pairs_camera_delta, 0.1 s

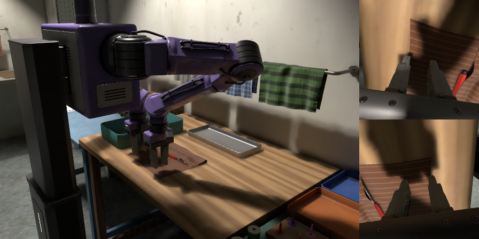R -72 153 1101, 1 95 32, -79 20 -58, 33. L -157 115 1217, 1 95 32, 79 -20 57, 32. Base. Camera 536, -1 -95 -32

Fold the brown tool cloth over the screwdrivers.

R: position x=-1 y=+7 z=+2 rotation rx=+0.0 ry=+0.0 rz=+0.0 grip=-3 | L: position x=+1 y=+7 z=+3 | base forward=+0 left=+0 turn_left=+0.0
